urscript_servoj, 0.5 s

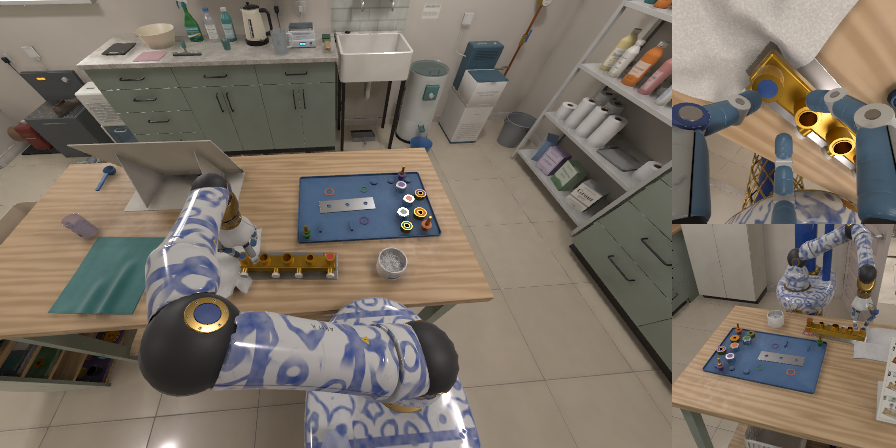R joints -94 57 -71 95 57 72 91, 376 378 975, 0 1 -100, 16 -99 -1, 45, tips 0 -30 147, 26 15 147, -26 15 147. Torso joints 573. Base. Head -4 54. Camera 13 146 1588, 59 -4 -81, -7 -100 0
servoj([-1.6446, 0.9883, -1.2451, 1.6579, 0.9916, 1.2522, 1.5858])
rq_move(175)
set_thumb([0.000, -0.030, 0.147])
set_index([0.026, 0.015, 0.147])
set_middle([-0.026, 0.015, 0.147])
set_torso([0.573])
set_base([0.000, 0.000, 0.0000])
set_head([-0.0698, 0.9431])

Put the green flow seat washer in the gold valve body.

servoj([-1.6295, 0.9707, -1.2245, 1.6637, 0.9710, 1.2358, 1.4738])
set_thumb([0.000, -0.030, 0.146])
set_index([0.027, 0.015, 0.147])
set_middle([-0.027, 0.015, 0.147])
set_base([0.000, 0.000, -0.0006])
